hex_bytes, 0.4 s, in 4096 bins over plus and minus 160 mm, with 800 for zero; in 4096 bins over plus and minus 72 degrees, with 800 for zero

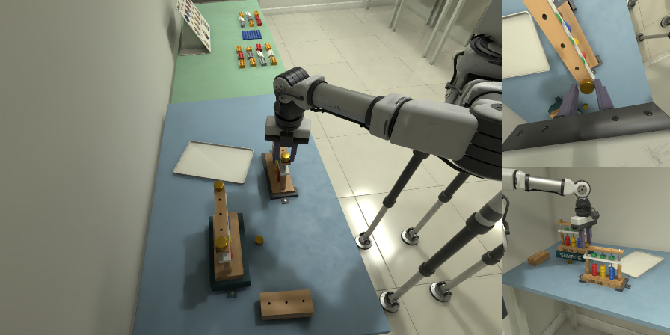R 75 546 529, -1 100 2, 99 1 -17, 31. Base. Camera 1521, -3 75 67, 100 4 0

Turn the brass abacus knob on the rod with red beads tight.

7FE7FF8008067FC696B86800800800
